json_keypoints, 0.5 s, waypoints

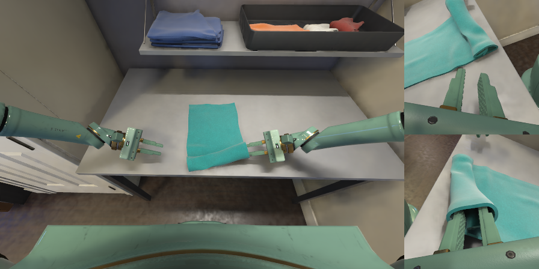R 399 -169 64, 3 91 -41, 85 19 49, 20. L 399 166 69, -3 -91 -41, -82 25 -51, 20. Base. Head 0 56. Camera 136 0 563, 56 0 -83, 0 -100 0
{"right": {"points": [395.6, -277.9, 113.0, 382.2, -172.4, 53.9, 416.2, -164.7, 73.5]}, "left": {"points": [402.8, 275.5, 118.1, 383.2, 171.0, 59.1, 415.8, 161.0, 79.1]}, "base": [0.0, 0.0, 0.000], "head": [0.002, 0.979]}

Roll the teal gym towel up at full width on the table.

{"right": {"points": [396.1, -280.4, 117.9, 384.3, -175.9, 56.6, 415.0, -166.2, 80.4]}, "left": {"points": [402.5, 275.7, 117.8, 384.4, 171.6, 57.5, 414.8, 160.6, 80.3]}, "base": [0.1, 0.0, 0.000], "head": [0.004, 0.979]}
